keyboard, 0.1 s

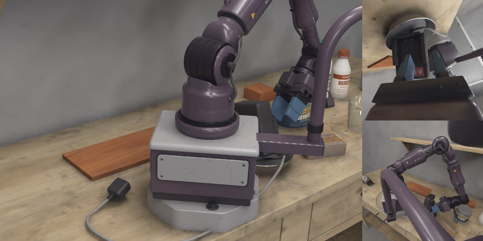R 262 544 1278, -44 69 -57, 55 -29 -78, 42. Camera 659, 1 41 91, 100 -3 0

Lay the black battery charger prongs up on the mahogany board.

> a2 f6 s5 e1
